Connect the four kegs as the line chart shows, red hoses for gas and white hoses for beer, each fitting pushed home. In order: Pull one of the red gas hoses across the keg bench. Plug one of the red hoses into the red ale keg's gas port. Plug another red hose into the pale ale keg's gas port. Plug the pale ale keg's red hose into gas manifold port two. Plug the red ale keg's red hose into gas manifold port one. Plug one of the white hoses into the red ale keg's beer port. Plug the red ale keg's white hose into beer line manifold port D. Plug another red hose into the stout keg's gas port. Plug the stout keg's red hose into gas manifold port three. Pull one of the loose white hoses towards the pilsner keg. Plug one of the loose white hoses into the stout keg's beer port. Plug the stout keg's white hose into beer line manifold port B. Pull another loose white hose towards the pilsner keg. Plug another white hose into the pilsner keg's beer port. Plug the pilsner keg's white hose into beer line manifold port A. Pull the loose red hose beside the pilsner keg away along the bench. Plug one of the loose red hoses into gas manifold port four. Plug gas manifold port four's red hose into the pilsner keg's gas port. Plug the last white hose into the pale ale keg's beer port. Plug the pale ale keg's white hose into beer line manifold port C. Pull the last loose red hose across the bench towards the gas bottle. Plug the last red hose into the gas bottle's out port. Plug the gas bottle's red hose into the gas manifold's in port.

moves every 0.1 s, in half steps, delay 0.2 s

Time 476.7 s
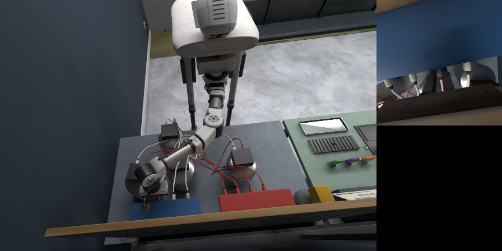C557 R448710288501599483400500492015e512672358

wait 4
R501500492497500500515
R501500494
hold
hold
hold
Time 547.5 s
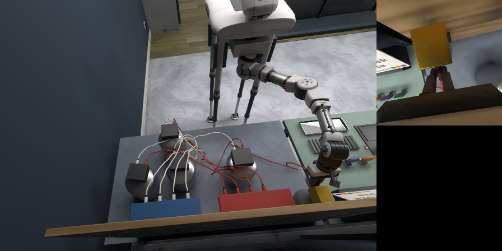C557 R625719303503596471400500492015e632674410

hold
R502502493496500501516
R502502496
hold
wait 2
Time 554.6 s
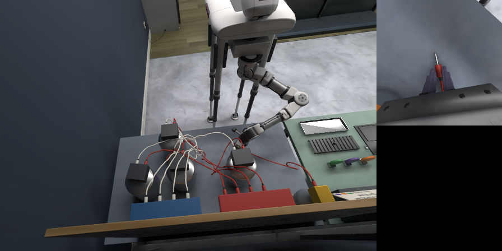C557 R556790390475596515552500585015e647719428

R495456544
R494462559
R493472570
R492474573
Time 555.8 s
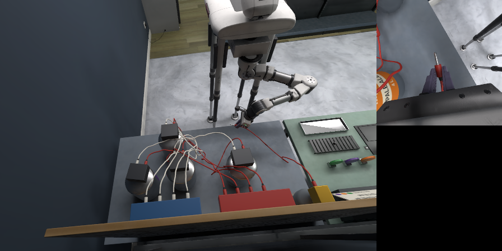C557 R558749408460591505512501599015e660704450

R523370460498442517500
R524378449498442514500
R525394434497442510500e502434513
R528412417499440506500e495420496
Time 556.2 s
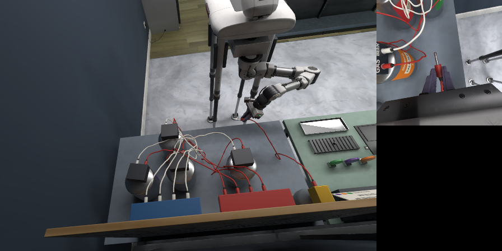C557 R563723401452587486473501596015e663695459

R529434398501440502500e486412478
R528452384503440498500e477410460
R528474374505440494500e467412442
R529486366507440492500e456420428
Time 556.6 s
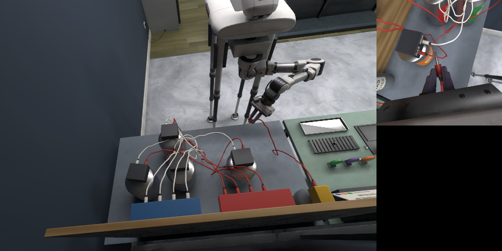C557 R568708382461586468436499577015e661678455

R528492361508442491500e448430417
R530494360510442493500e444464402
R530494363511440494500e438480397
R530496363512440496500e433504390
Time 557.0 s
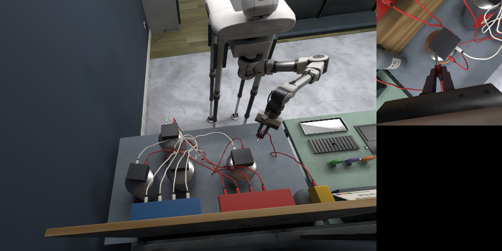C557 R574706354480590462411499545015e651665438

R528496364512442496500e425506394
R526502371512446496500e417504400
R522510383509458496500e420502417
R516520401506472498500e430508433
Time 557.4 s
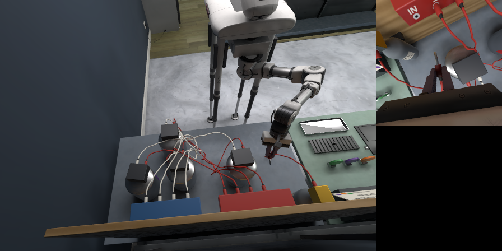C557 R579705327497594466400499506015e636665417

R510524427502486499500
R507522452
R502514476
R501506492500500500500
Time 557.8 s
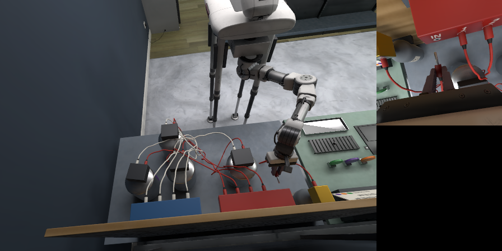C557 R581709311502595468400500493015e625668407

hold
hold
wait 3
R491500494
R483500490
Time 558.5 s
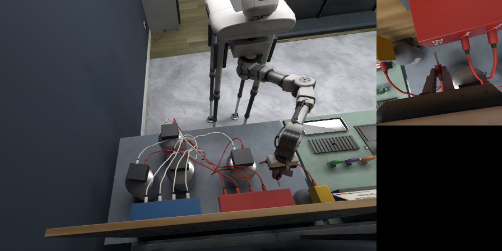C557 R581709310502595468400500493015e625668406

R482500489
R492498489
R499498488
R500500487
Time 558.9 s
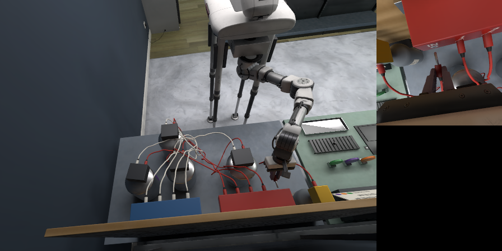C557 R579709308502595468400500493015e622669404

R500502487
R500500487
R501500492
hold
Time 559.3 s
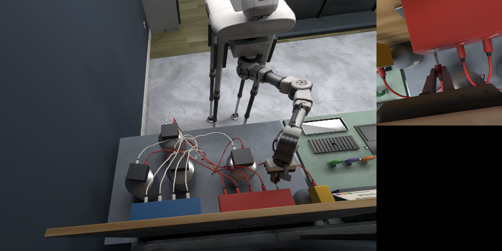C557 R579709306502595469400500493015e620669403

hold
R502500499
R503502498
hold
R502500496
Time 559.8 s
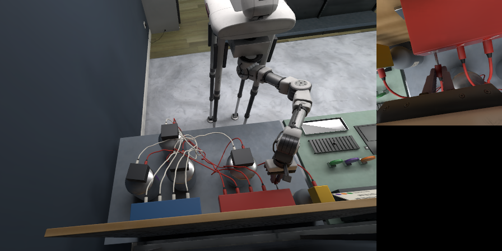C557 R579710305502595469400500493015e619670403

R502500496
hold
hold
hold
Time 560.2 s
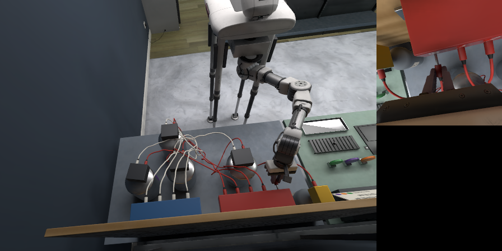C557 R579710305502595469400500493015e619670402

R501500494
R502500489
R502500476
R503500468
R505500466
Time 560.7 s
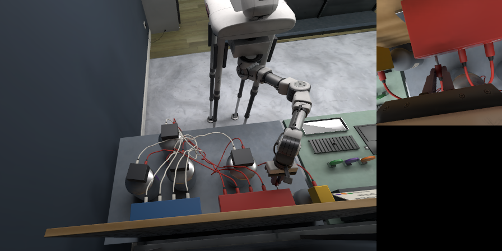C557 R579710303502595469400500493015e617670401

R504500472
Re490494497
R503502488
hold
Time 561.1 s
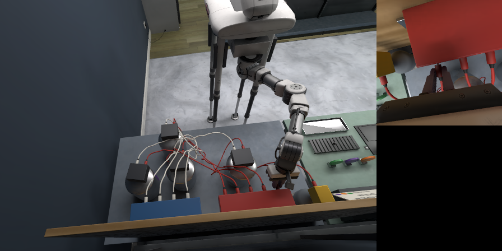C557 R579710299502595470400500493015e612671398

R502500493
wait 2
R503500488
R504500482
hold
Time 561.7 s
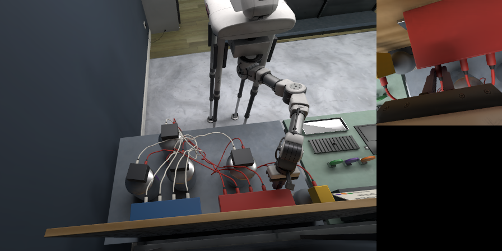C557 R579710299502595470400500493015e612670398

R503502490
hold
hold
R502502493496500498515
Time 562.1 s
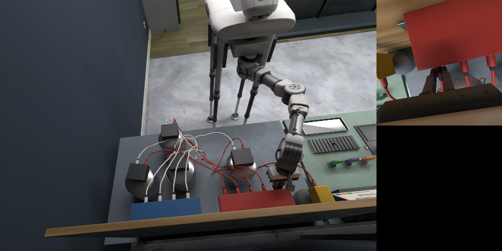C557 R579710298502595470400500493015e612671398

R502502496
hold
hold
hold
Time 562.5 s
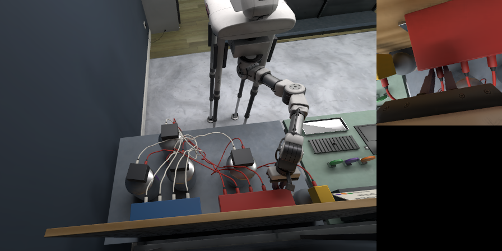C557 R580710298502595469400500493030e612671398

hold
hold
hold
R498480511
R498462527498500501526
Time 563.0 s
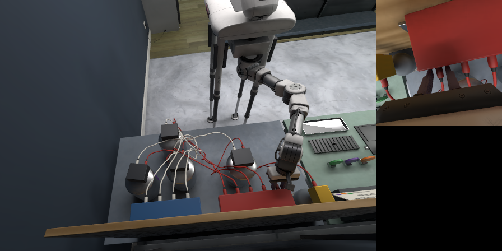C557 R580710298503595468400500493030e612671398

R497446552
R494450575501500502530e550462543
R490468603
R486494625e583500560
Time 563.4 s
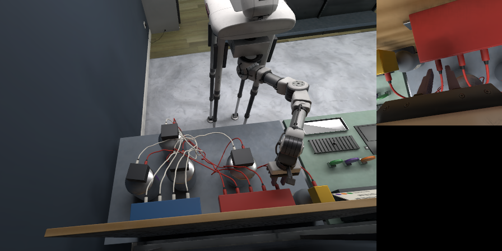C557 R579702305502595468400500493030e619665404

R488510637e585514564
R486514635e574508565
R486514628e558496564
R488512614e548496557
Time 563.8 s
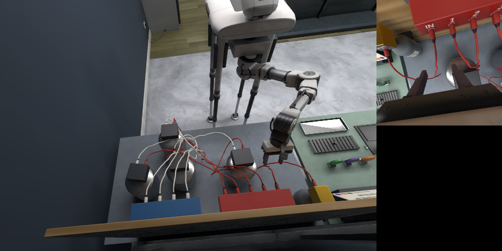C557 R577701330502595468400500493060e636665417

R491510584e533500540
R492506556e520498527
R496506528
hold
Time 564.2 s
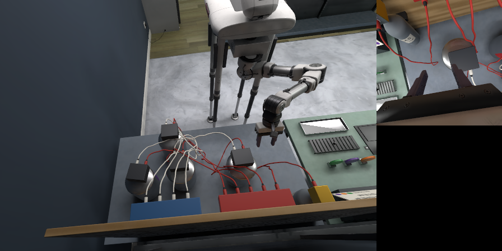C557 R575703350502595468400500493060e643664426

hold
hold
R498500501
hold
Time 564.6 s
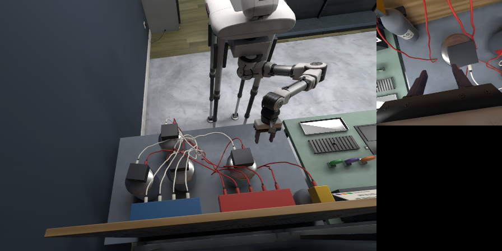C557 R575703353502595469400500493060e643664427

hold
hold
hold
hold
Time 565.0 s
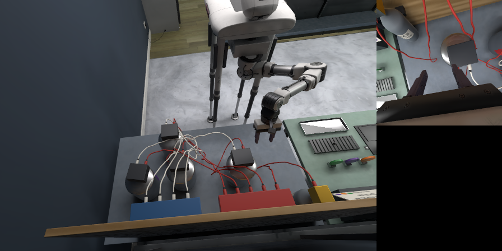C557 R575703353502595469400500493060e643664427

hold
hold
hold
hold
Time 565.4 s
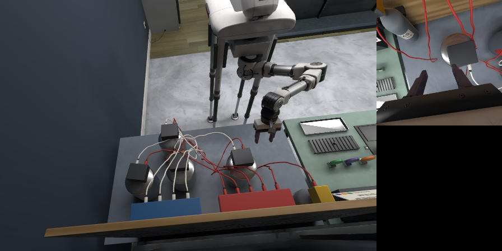C557 R575703353502595469400500493060e643664427

done
